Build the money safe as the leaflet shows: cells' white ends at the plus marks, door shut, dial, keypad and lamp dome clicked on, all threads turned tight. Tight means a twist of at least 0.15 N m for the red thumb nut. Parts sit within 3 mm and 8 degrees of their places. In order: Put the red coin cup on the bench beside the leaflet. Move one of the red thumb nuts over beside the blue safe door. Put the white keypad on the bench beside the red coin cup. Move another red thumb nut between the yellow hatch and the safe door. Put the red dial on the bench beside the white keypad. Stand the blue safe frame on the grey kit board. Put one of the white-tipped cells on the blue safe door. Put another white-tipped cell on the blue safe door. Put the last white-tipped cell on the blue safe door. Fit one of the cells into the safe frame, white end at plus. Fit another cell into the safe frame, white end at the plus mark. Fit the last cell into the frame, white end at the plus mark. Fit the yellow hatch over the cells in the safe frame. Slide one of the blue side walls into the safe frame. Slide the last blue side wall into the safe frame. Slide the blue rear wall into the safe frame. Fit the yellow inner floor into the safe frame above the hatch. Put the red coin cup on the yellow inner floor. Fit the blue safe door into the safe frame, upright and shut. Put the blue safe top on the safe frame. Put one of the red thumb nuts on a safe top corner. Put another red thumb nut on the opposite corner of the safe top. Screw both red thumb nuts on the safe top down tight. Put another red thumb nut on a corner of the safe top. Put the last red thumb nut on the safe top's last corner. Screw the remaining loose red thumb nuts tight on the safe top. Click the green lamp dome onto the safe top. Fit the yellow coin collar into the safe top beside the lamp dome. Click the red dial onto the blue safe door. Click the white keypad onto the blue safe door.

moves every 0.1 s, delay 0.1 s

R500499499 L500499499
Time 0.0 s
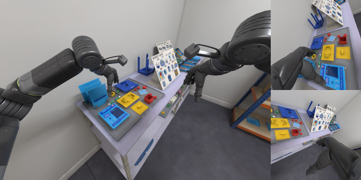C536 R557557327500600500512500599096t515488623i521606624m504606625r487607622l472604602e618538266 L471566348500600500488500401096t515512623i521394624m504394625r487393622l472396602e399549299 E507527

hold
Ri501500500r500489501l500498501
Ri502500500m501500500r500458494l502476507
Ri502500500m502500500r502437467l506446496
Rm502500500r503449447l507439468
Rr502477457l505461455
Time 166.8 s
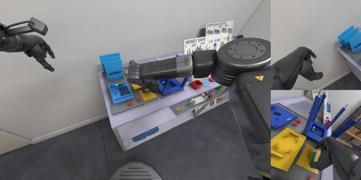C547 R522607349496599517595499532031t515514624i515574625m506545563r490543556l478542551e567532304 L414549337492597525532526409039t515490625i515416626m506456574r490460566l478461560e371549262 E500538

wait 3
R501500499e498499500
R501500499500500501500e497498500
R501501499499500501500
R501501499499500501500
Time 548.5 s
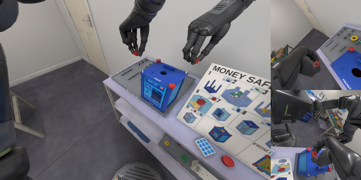C546 R549539321500600501404500471017t514531625i524562625m507564625r490543556l478542551e605525273 L502540340500600501560501420017t514469624i523438625m506436625r490457556l478458551e442495295 E512538

R518529539498501500500 L514538511499501499500
R515527530t501511497m499494498e486509514 L507527504e506510508
R509524519500501499500t502512497i499495499m499493498 L501518499e503505504
R505520509t502513496m499493497 L499510497
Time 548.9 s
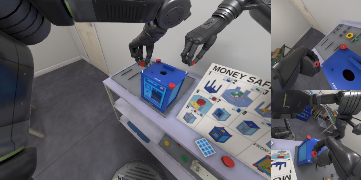C546 R556550335499600497404499472017t514531625i524562625m506564625r490543556l478542551e599530278 L507555344500600499558499419017t514469624i523438625m506436625r490457556l478458551e446501300 E512538

R501516503 L499505498
R500511500m500493497
R499505500 Lt499489497m501508497
R499501499
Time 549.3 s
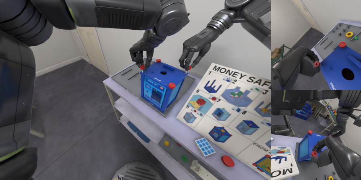C546 R558557338500600498404500473017t515531624i524562626m506564625r490543556l478542551e599533280 L508558344501600499558499419017t514469624i523438625m506436625r490457556l478458551e446502301 E512538

hold
hold
hold
hold
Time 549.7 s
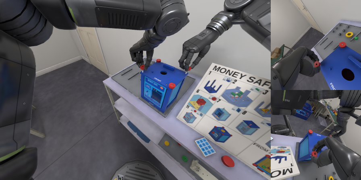C546 R558558338500600498404500473017t515531624i524562626m506564625r490543556l478542551e599534279 L508558344501600499558499419017t514469624i523438625m507436625r490457556l478458551e446502301 E512538

R499500499498500500500 L499501500
R499502499497500499500 L499502500499500499500
R499502499497500499500 L499502500
R499502499 L499501499
R499501499 L499501499t500488496i500503499
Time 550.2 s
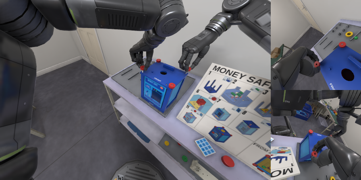C546 R558559338501600495404499473017t515531624i524562626m506564625r490543556l478542551e598534280 L508559344501600498558498419017t514469624i523438625m507436625r490457556l478458551e446502301 E512538

R499502499 L499502499
R499502499 L499503499
R499502499 L499503499
hold
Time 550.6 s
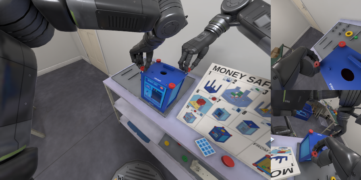C546 R558560338501600495404499473017t515531624i524562626m506563625r490543556l478542551e598534280 L508560344501600498558498419017t514469624i523438625m507436625r490457556l478458551e446503302 E512538

Rt500513497i499494498
hold
Lt501488497
hold
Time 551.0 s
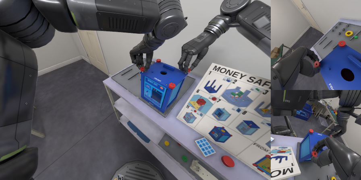C546 R558560338501600495404499473017t514531625i524562625m506563625r490543556l478542551e599535280 L508561344501600498558498419017t514469624i523438625m507436625r490457556l478458551e446503302 E512538

hold
R499501499 L499500499501500501500
R499502499501500499500 L499502499501500502500
R499503498 L499503499
